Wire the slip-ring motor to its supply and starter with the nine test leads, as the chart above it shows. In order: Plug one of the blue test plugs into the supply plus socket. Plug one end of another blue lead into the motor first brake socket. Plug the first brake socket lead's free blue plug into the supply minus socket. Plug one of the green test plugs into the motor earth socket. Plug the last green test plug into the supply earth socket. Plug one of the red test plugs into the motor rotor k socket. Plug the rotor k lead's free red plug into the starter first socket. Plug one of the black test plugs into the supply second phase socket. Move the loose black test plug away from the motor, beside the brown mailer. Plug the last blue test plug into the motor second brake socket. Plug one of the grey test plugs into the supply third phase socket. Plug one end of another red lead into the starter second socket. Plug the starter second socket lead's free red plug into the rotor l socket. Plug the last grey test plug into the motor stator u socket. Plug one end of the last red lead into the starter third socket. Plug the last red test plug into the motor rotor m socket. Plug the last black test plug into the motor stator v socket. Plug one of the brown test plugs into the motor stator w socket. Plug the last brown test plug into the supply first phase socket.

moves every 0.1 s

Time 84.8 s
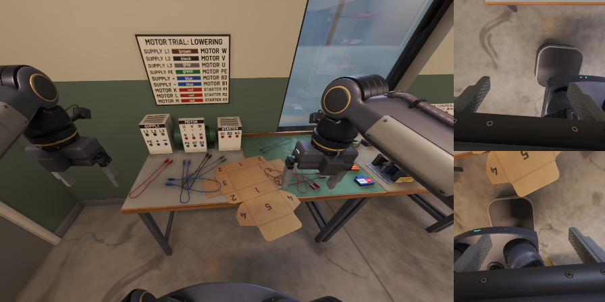C539 R552582312500600500600500499110e580542241 L415579312500600500600500499110e431539237 E500538

R500500499 L500499499
R500497499 L500497499
R500490499e500491500 L500491499e500491500
R500482499e500482500 L500482499e500482500
R500476499e500478500 L500476499e500478500
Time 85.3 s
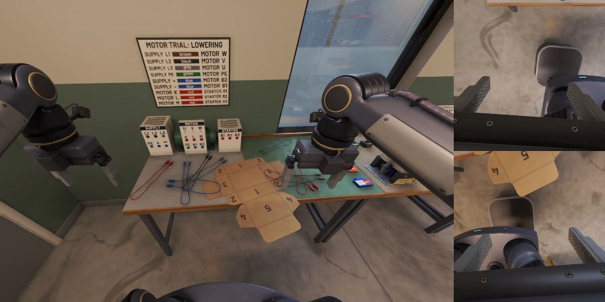C539 R552582312500600500600500499110e580543241 L415578312500600500600500499110e430540238 E500538

R500474499e500479501 L500474499e499479501
R500477499e500480501 L500477499e499480501
R500479499e500479500 L501478500e500479500
R500481499e500479499 L501481499e500479499
R500484499e500479498 L500485499e501479498
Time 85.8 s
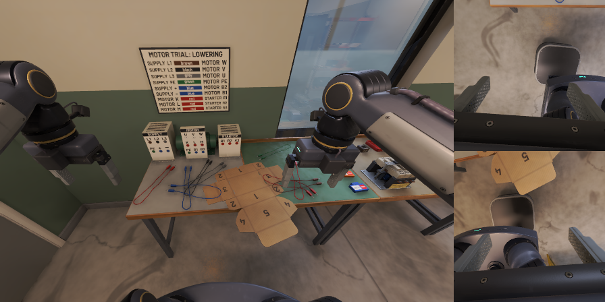C539 R552581312500600500600500499110e580543241 L415578312500600500600500499110e430540238 E500538

Re500487499 L500492499e502486499
hold
hold
hold
hold
L500499499
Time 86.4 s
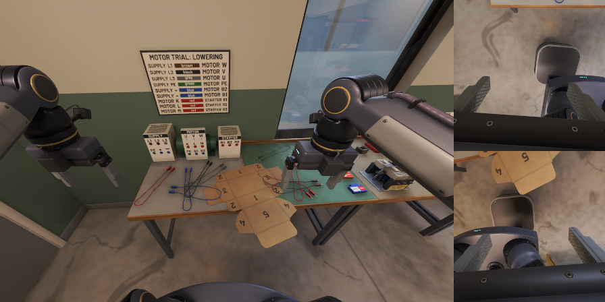C539 R552583312500600500600500499110e580542241 L415579312500600500600500499110e431539238 E500538

B505501504
B514502511
B525503520
R500500504 B535505529
B544506536
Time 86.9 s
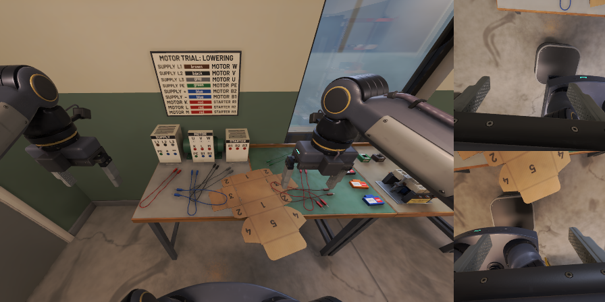C539 R552582312500600500600500499110e580542238 L415579312500600500600500499110e431539237 E500538

B552508542
B557509547
B562510551
B566511554
B568512555
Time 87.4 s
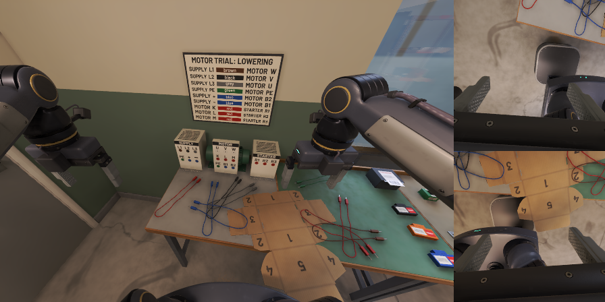C539 R552582312500600500600500499110e580542236 L415579312500600500600500499110e431539235 E500538

B566511555
B564511553
B559510549
B555509545
B548507540
